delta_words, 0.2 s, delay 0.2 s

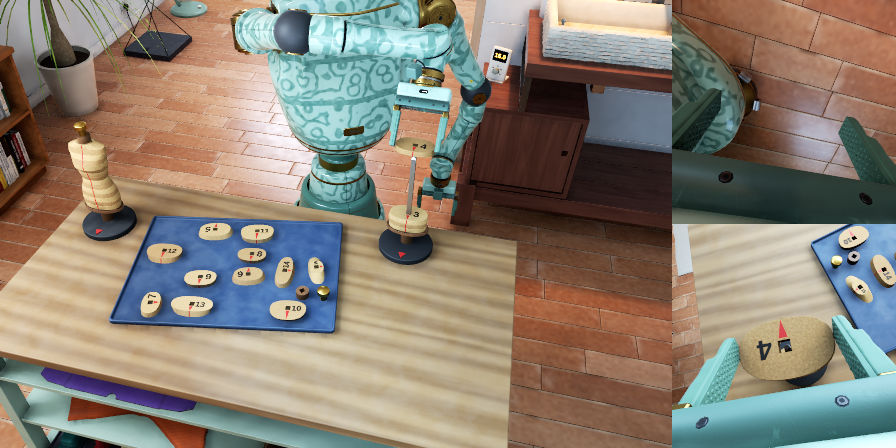R 167 728 1114, -18 77 -61, -96 0 29, 85. L 355 1400 1721, 0 100 0, 98 0 -21, 110. Base. Camera 1862, 0 65 76, 100 0 0

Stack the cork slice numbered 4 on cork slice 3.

R down 11 close 6 L right 0 B500500500
